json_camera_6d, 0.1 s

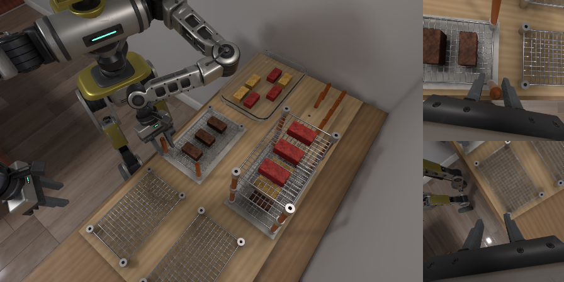R -387 136 655, 30 34 89, 53 72 -45, 42. L -155 24 876, 30 74 60, -74 57 -34, 36. Base. Camera 828, -1 -53 -85
{"right": {"position": [-0.387, 0.136, 0.655], "rotation": [0.795, -0.606, -0.037, 0.527, 0.720, -0.452], "gripper": 0.042}, "left": {"position": [-0.155, 0.024, 0.876], "rotation": [0.599, 0.343, -0.724, -0.744, 0.573, -0.344], "gripper": 0.036}, "base": [0.000, 0.000, 0.000]}

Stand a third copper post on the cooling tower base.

{"right": {"position": [-0.387, 0.136, 0.655], "rotation": [0.795, -0.606, -0.037, 0.527, 0.719, -0.452], "gripper": 0.042}, "left": {"position": [-0.159, 0.019, 0.875], "rotation": [0.598, 0.343, -0.724, -0.744, 0.573, -0.343], "gripper": 0.036}, "base": [0.000, 0.000, 0.000]}
